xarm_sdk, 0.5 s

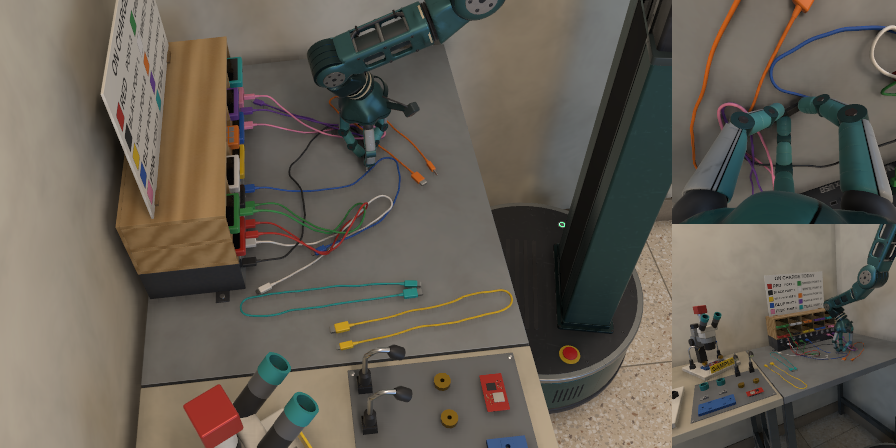R 391 89 20, -1 10 -99, 69 72 6, 15, tips 0 -9 155, 24 14 151, -9 5 153. Base. Camera 245 1081 1058, 13 -61 -78, -99 -14 -6
arm.set_servo_cartesian([391.3, 88.9, 19.8, 176.3, -4.5, 136.6])
arm.set_gripper_position(87)
arm.move_thumb(0.0, -8.7, 154.8)
arm.move_index(24.4, 14.1, 150.6)
arm.move_middle(-9.4, 5.4, 153.3)
base.move(0.0, 0.0, 0.0)

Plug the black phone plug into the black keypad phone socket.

arm.set_servo_cartesian([392.7, 87.9, 35.3, 173.5, -9.2, 137.0])
arm.set_gripper_position(4)
arm.move_thumb(0.0, -3.1, 152.7)
arm.move_index(23.3, 13.3, 150.7)
arm.move_middle(0.5, -0.5, 147.4)
base.move(0.1, 0.0, 0.0)
